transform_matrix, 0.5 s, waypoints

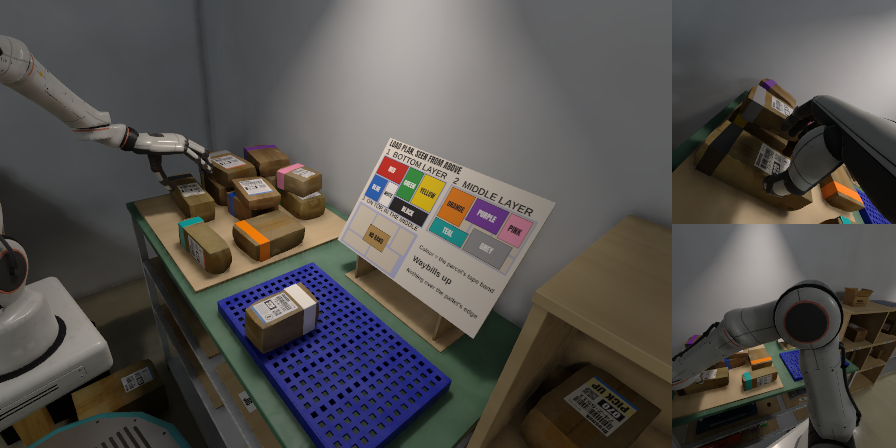R 602 295 128, 36 -9 -93, 90 -21 37, 96, tips 22 8 177, 30 125 178, 6 125 179, -18 126 173, -39 128 154. Base. Camera 67 -735 625, 68 53 -51, 65 -76 8
matrix: 0.234 0.904 0.357 0.602 0.972 -0.214 -0.095 0.295 -0.009 0.369 -0.929 0.128; gripper: 0.096; thumb: 0.022 0.008 0.177; index: 0.030 0.125 0.178; middle: 0.006 0.125 0.179; ring: -0.018 0.126 0.173; little: -0.039 0.128 0.154
base: 0.000 0.000 0.000

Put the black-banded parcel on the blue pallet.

matrix: 0.233 0.904 0.359 0.603 0.972 -0.214 -0.093 0.295 -0.008 0.370 -0.929 0.059
